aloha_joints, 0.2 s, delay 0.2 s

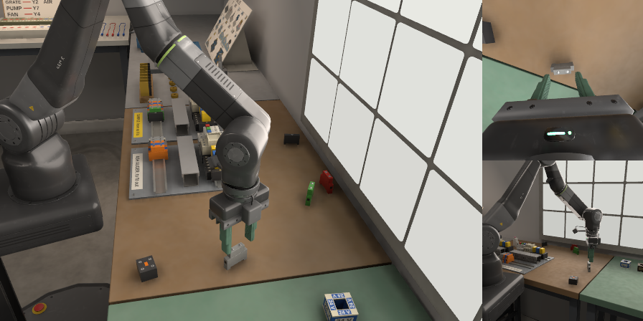R joints 42 45 84 0 51 33, 402 -398 920, 0 0 -100, 97 25 0, 50. Torso joints 493. Base. Camera 135 -936 1494, 37 76 -54, 90 -43 3
[0.736, 0.792, 1.461, 0.000, 0.889, 0.583, 0.45, 0.493, 0.000, 0.000, 0.000]

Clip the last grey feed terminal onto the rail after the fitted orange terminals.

[0.736, 0.827, 1.470, 0.000, 0.845, 0.582, 0.45, 0.493, 0.000, 0.000, 0.000]
